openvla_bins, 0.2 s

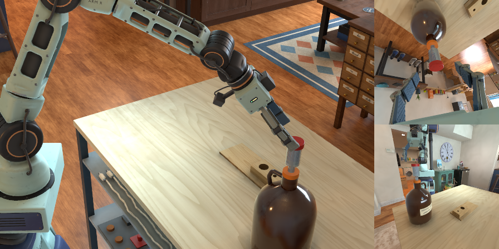R 241 17 1340, 62 64 45, -4 -55 84, 98. Camera 1138, 2 -83 -55

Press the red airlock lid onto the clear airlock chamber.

102 118 120 128 128 128 242
